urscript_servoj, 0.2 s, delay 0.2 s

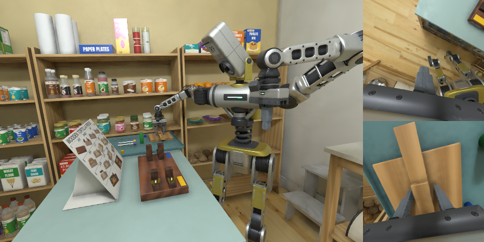R joints 83 140 -112 82 -80 65 -112, -57 -668 43, 0 0 -100, 77 -64 0, 48. L joints 141 45 -125 112 -57 83 26, 380 200 287, 0 0 -100, -48 -88 0, 0. Torso joints 462. Base. Camera 1028 321 439, -80 -57 -20, -57 82 -4
servoj([1.4560, 2.4381, -1.9619, 1.4239, -1.4041, 1.1274, -1.9462]) # right
rq_move(144) # right
servoj([2.4634, 0.7912, -2.1811, 1.9619, -0.9949, 1.4506, 0.4481]) # left
rq_move(255) # left
set_torso([0.462])
set_base([0.000, 0.000, 0.0000])

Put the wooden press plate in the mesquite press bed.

servoj([1.4565, 2.4374, -1.9640, 1.4234, -1.4046, 1.1255, -1.9456]) # right
rq_move(237) # right
set_base([0.000, 0.000, 0.0001])
